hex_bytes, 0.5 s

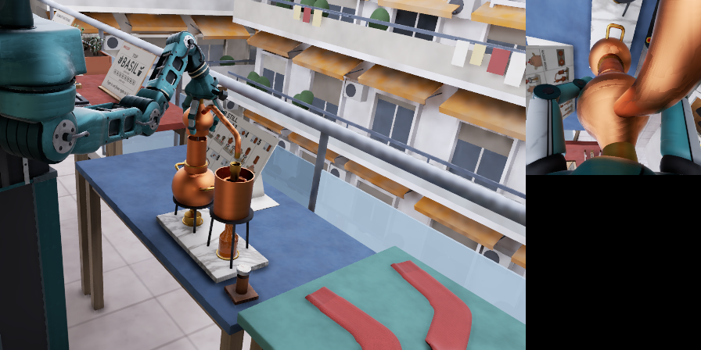R -143 476 1366, -5 100 -3, -96 -5 -29, 63, tips 0 -41 151, 33 19 152, -34 20 151. Base. Camera 822, 4 41 91, 99 -11 0

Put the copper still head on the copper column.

7F77EF9327E580781CAD5800800800800800800800800800800800800
